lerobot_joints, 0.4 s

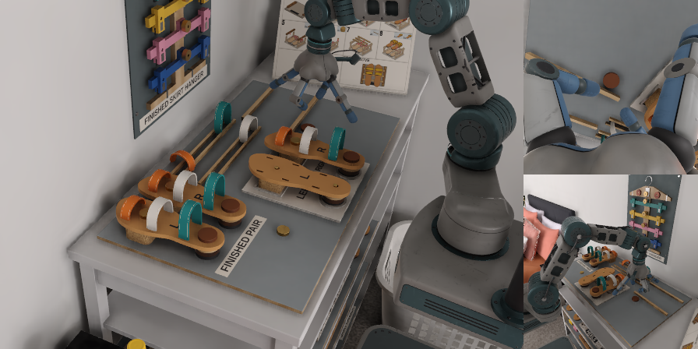R joints 71 -60 28 87 0 65 -91, 534 -245 80, 0 0 -100, 18 98 0, 50, tips 0 -34 132, 124 0 138, 0 35 136, -124 0 138. Torso joints 502. Base. Camera 37 1078 876, 34 -73 -59, -88 -47 6
{"j1.pos": 71.4, "j2.pos": -59.6, "j3.pos": 27.8, "j4.pos": 86.8, "j5.pos": -0.3, "j6.pos": 65.3, "j7.pos": -91.0, "grip.pos": 31, "thumb_x.pos": 0.0, "thumb_y.pos": -34.2, "thumb_z.pos": 131.8, "index_x.pos": 124.1, "index_y.pos": 0.0, "index_z.pos": 138.0, "middle_x.pos": 0.0, "middle_y.pos": 35.3, "middle_z.pos": 136.0, "ring_x.pos": -124.1, "ring_y.pos": 0.0, "ring_z.pos": 138.0, "t1.pos": 501.9, "forward.pos": 0.0, "left.pos": 0.0, "turn_left.pos": 0.0}

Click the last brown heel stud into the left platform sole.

{"j1.pos": 71.8, "j2.pos": -60.3, "j3.pos": 29.2, "j4.pos": 88.9, "j5.pos": 0.0, "j6.pos": 61.6, "j7.pos": -90.8, "grip.pos": 28, "thumb_x.pos": 0.0, "thumb_y.pos": -33.1, "thumb_z.pos": 127.9, "index_x.pos": 123.6, "index_y.pos": 0.0, "index_z.pos": 138.4, "middle_x.pos": 0.0, "middle_y.pos": 34.3, "middle_z.pos": 129.1, "ring_x.pos": -123.7, "ring_y.pos": 0.0, "ring_z.pos": 138.4, "t1.pos": 502.0, "forward.pos": 0.0, "left.pos": 0.0, "turn_left.pos": 0.0}
